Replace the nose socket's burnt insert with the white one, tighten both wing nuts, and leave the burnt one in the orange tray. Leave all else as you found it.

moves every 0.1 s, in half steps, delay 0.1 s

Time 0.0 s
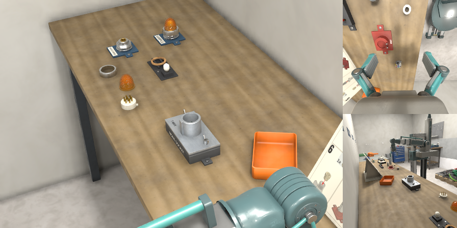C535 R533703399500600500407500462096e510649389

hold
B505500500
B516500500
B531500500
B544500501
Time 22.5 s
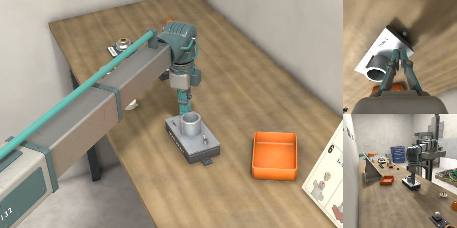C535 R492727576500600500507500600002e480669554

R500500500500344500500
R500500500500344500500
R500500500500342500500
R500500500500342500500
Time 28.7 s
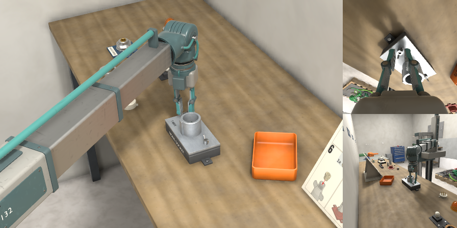C535 R492726576500600500596500472020e481669554

R500500500500488500500
R500500500500446500500
R500500500500400500500
R500500500500366500500
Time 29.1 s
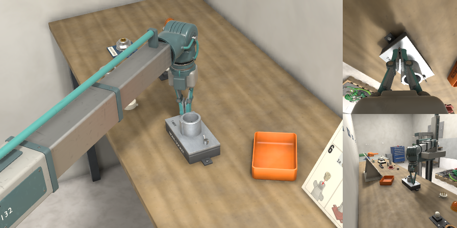C535 R492726576500600500599500488003e480669554

R500500500500350500500
R500500500500346500500
R500500500500344500500
R500500500500344500500
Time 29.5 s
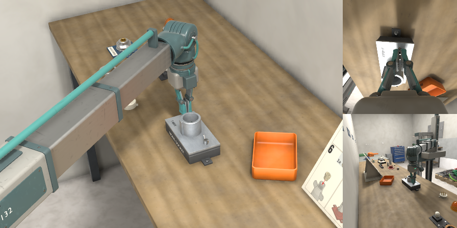C535 R492726576500600500575500566002e480669554

R500500500500342500500
R500500500500342500500
R500500500500342500500
R500500500500344500500
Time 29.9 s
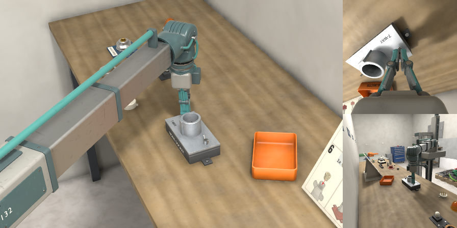C535 R492726576500600500496500600002e480669554

R500500500500344500500
R500500500500344500500
R500500500500342500500
R500500500500342500500
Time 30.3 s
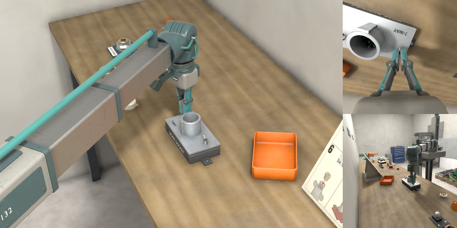C535 R492726576500600500419500559002e480669554

R500500500500342500500
R500500500500344500500
R500500500500344500500
R500500500500344500500
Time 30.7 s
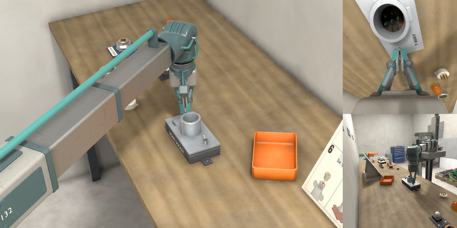C535 R492726576500600500407500464002e481669554

R500500500500342500500
R500500500500342500500
R500500500500342500500
R500500500500342500500
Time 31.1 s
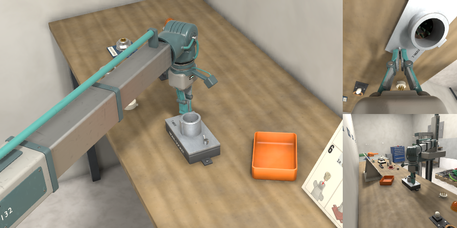C535 R493726576500600500471500404002e481669554

R500500500500344500500
R500502500500344500500
R500502500500352500500
R500502500500392500500
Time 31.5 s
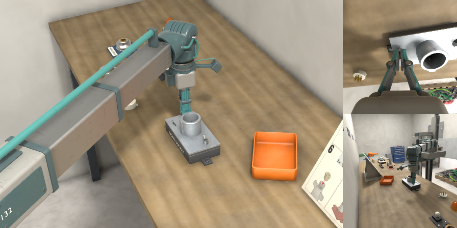C535 R493726576500600500546500411002e481669554

R500502500500440500500
hold
hold
hold
